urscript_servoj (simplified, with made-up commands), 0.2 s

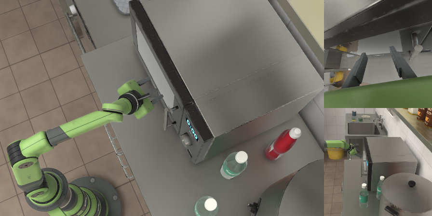R joints 20 8 80 13 58 -33, 499 -91 278, 76 11 -65, -9 -96 -27, 60. Camera 176 -453 1374, 25 25 -93, 73 -69 1
servoj([0.3494, 0.1379, 1.3975, 0.2279, 1.0099, -0.5776])
rq_move(107)

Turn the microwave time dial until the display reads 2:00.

servoj([0.4325, 0.0270, 1.6846, 0.6439, 0.8350, -0.8693])
rq_move(90)
